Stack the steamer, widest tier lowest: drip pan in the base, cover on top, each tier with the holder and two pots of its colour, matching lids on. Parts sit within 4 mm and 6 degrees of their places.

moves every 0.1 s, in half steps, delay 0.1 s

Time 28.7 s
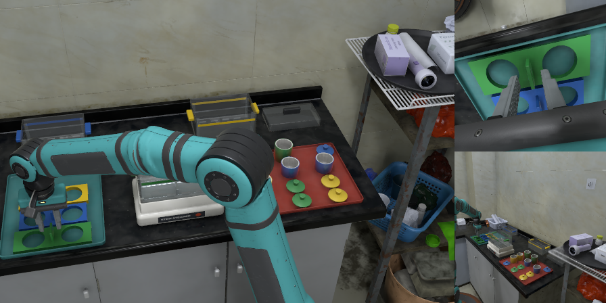C540 R395776498500600500403500477032

R501526498
R501516498
hold
hold
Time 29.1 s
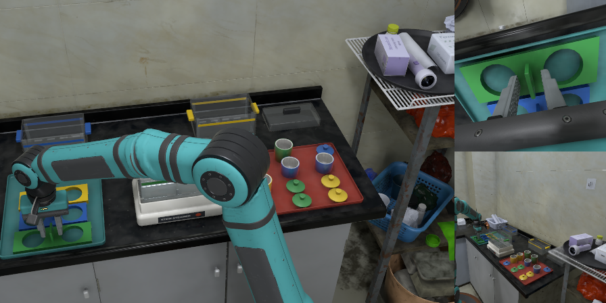C540 R395781499500600500403500477032

hold
R501498498500500500468
hold
hold
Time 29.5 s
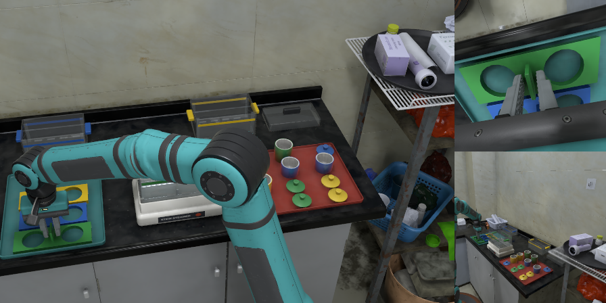C540 R395781499500600499403500477009

hold
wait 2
R501480498
R501458498
R506424499
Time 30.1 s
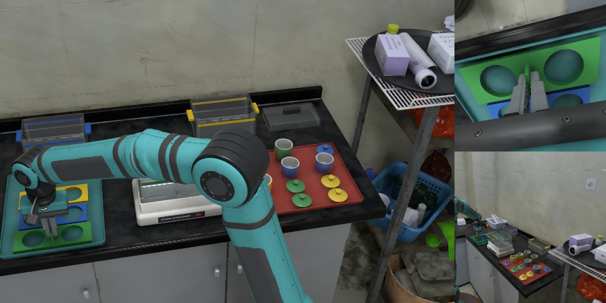C540 R395780499500600499403500477005

R510396503
R521378509
R530372513
R545376520
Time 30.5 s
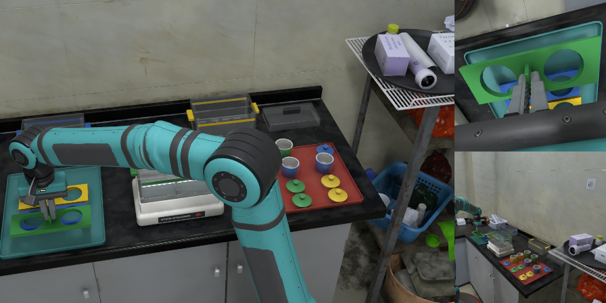C540 R397763500500600499403499477005

R558382527
R574394534
R587406541
R597422547
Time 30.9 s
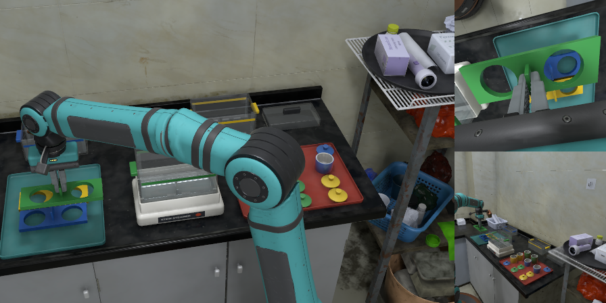C540 R407743505499600499403499477005

R607436552
R613452554497500498500
R618464553491500495500
R620476554486500495500
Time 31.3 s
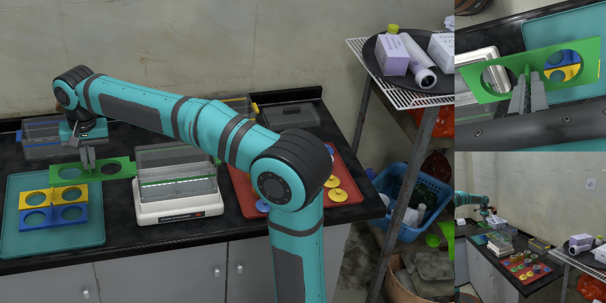C540 R426733514500600498403499477005

R621482553484500495500
R623484554484500495500
R623484554484500495500
R621486555485500496500
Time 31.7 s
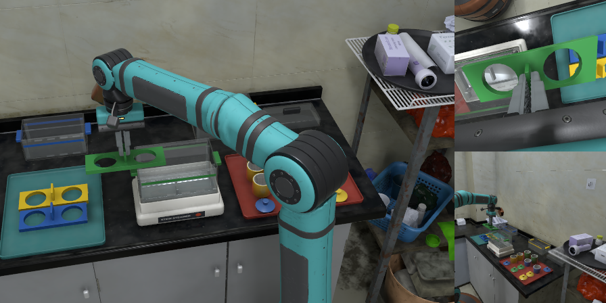C540 R446730524502599488403499477005

R621488555488500496500
R615500553492500497500
R602512548
R574526534
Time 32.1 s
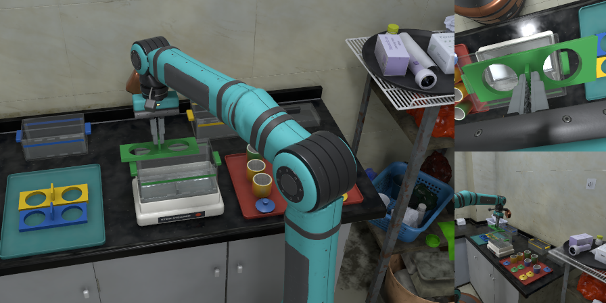C540 R467729534503598481403499477005

R544532521
R520524507
hold
hold
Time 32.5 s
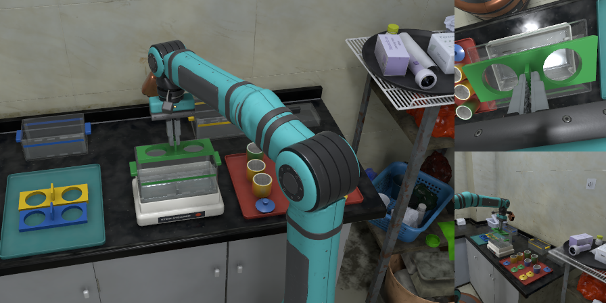C540 R474734538504598481403500477005

hold
R501500498498500499500
R500504500497500500500
R500516500497500500500
R503526500
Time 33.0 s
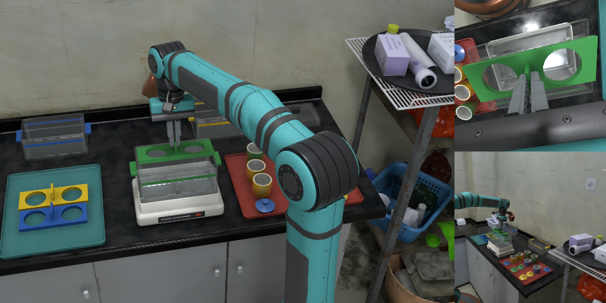C540 R474734538505598481403500477005

R503528500
R503524500
R499516502507500500500
R499512502513500503500
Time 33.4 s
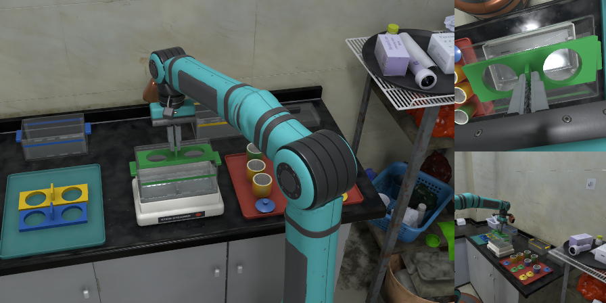C540 R474739538504598480403500477005

R500512497522500504500
R503518492527500508500
R505532491525500507500
R505544491519500505500
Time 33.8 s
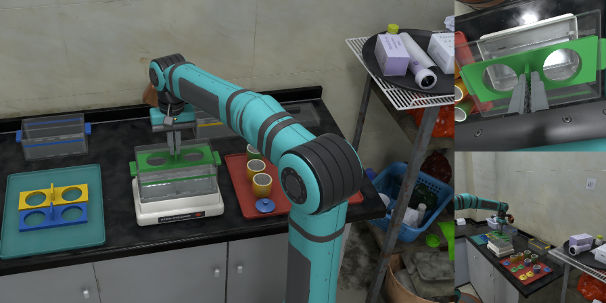C540 R474742538502599490403500477005

R502556494
R502562497
R501560498
R501552498
